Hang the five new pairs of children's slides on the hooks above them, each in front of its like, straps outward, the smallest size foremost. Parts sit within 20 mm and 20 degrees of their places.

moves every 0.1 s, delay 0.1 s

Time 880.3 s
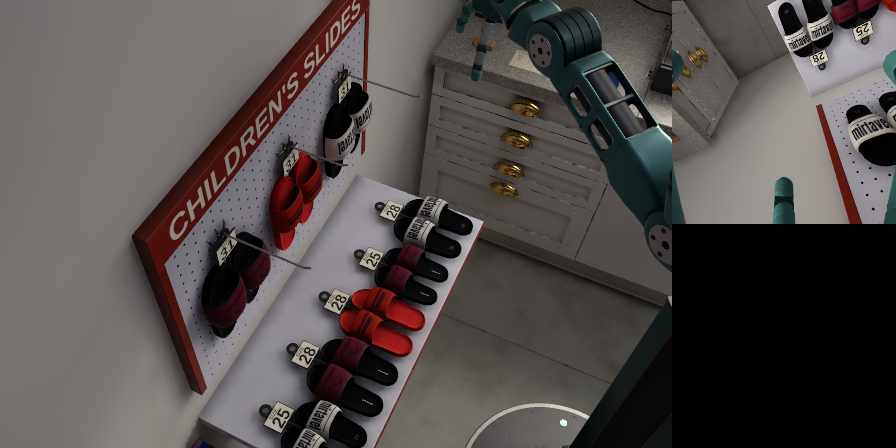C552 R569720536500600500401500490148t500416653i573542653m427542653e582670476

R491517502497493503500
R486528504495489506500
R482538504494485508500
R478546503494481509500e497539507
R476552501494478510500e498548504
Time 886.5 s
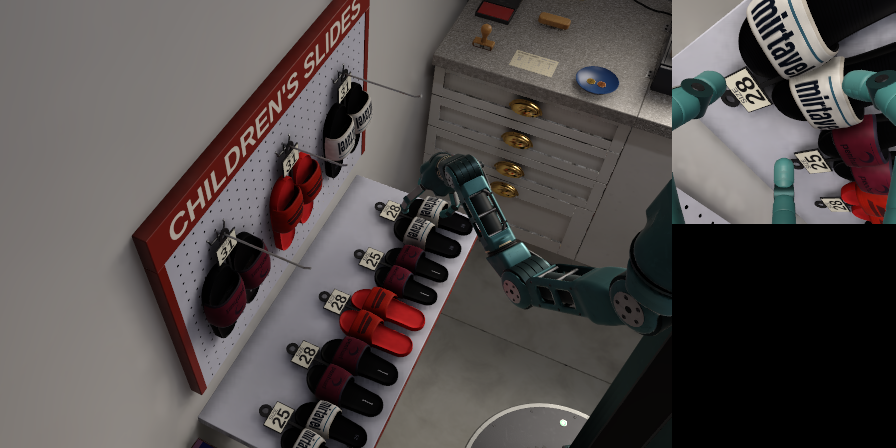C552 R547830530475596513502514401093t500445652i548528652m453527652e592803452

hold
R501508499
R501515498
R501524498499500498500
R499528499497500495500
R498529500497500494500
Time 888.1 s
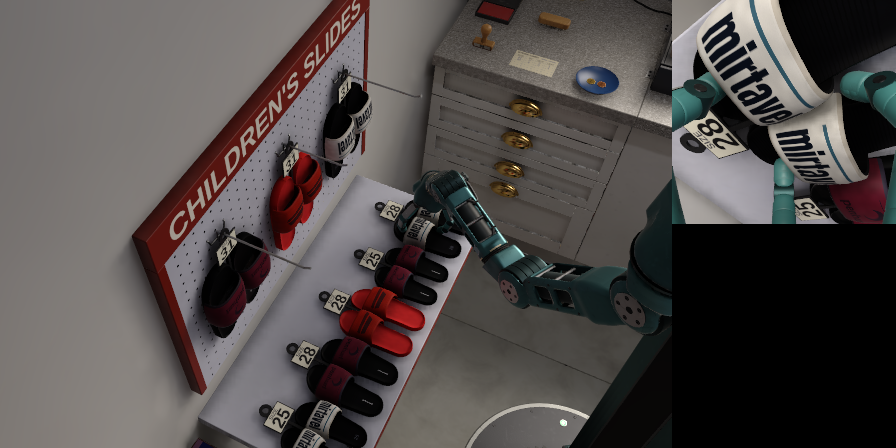C552 R546848530485599508503509400084t500450652i544526652m456525652e590802452

Rt500509505i482490497m508496504
Rt500510504i482489496m508496503
Rt500510504m508495503
Rt500514502
Rt500515500m509495502
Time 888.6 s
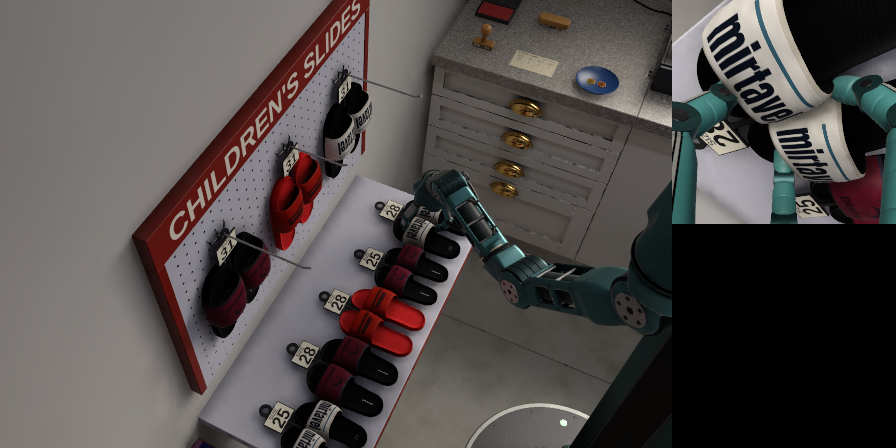C552 R546847530484598509503510400071t500458660i540523654m463521658e590802452

Rm511494500
Rt500513499i482490496m509495500
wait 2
R501500499
R501494499499500499500
R502480499502500504500
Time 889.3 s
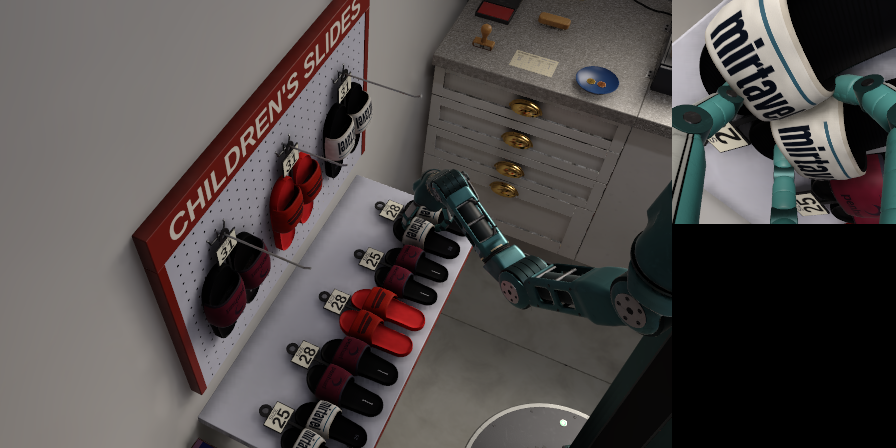C552 R546847530484598509503509400067t500461661i541524654m466520660e590802452

R503466498505500510500t500509499
R506461497507500513500m505497500
R505465497507500514500t500508499
R503479498505500509500
R501492500m504498499
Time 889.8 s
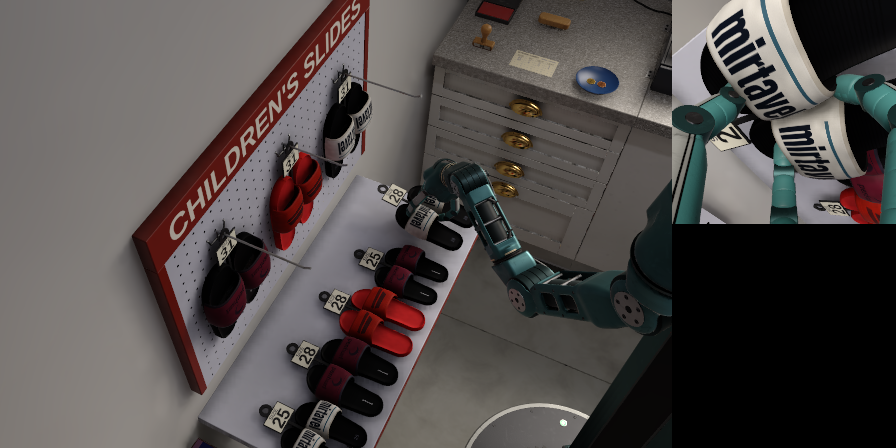C552 R547834529471594516501517401066t500463661i542524654m467519660e596806449

Rt500507499m504498499
hold
R500499499500500501500
R501493499502500504500
R502487499504500507500
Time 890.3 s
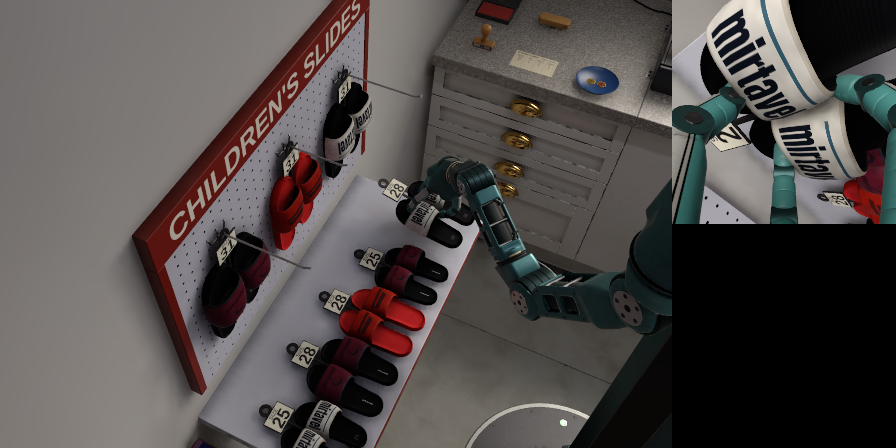C552 R548830529465592518500520402066t500463661i542524654m467519660e597807448

R503480499506500510500
R504476499507499513500
R505471498508499515500
R505467498509499517500
R505463498509500518500
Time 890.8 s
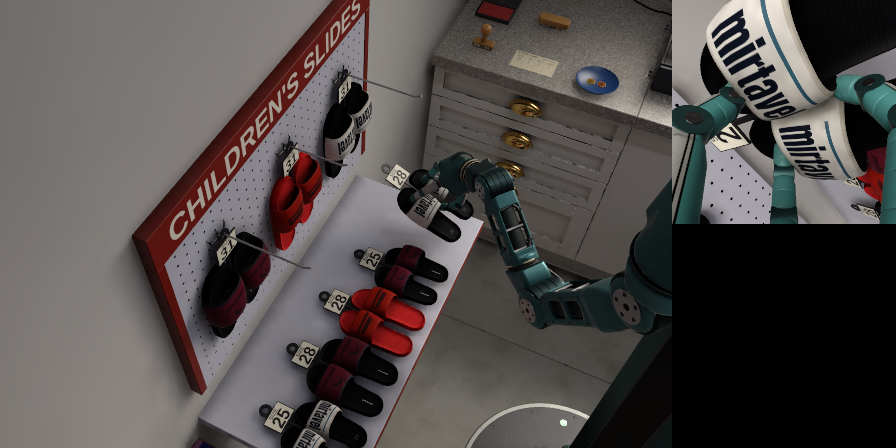C552 R549820529449581527496530405066t500463661i542524654m467519660e602811444

R505462499509500518500
R505461499510499518500
R505461498510499518500
R506459498510499518500
R506459498509499518500
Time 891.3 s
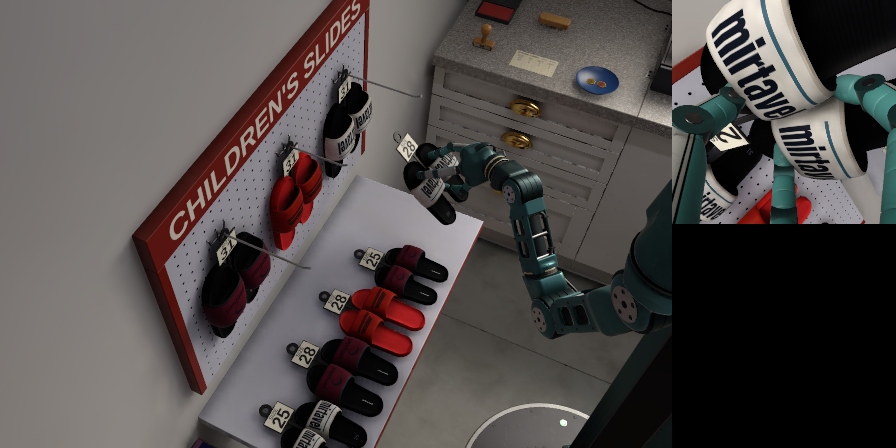C552 R550802529428559538487542410066t500463661i542524654m467519660e608814440

R505460499509499518500
R505462499510500518500
R504464498510500517500
R504466498509500517500
R504469499508499516500
